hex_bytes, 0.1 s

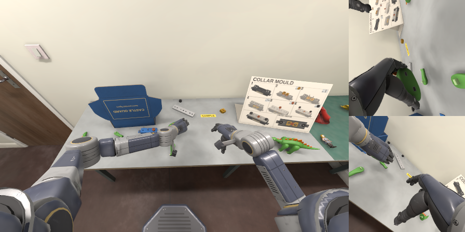R 219 547 319, -2 100 8, -17 -8 98, 96, tips 15 -12 123, 24 105 124, 6 106 125, -10 40 66, -21 39 60. L 18 640 462, -24 71 66, -94 1 -35, 96, tips 15 13 123, 21 -101 126, 4 -97 126, -13 -98 122, -28 -97 106. Base. Head 0 49. Camera 1528, 0 75 66, 100 0 0

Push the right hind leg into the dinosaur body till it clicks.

8058048008008008000008008008008008008008008008008008008008008008007FE80480480080080026880080080080080080080080080080080080080080080081B89B8A7800800
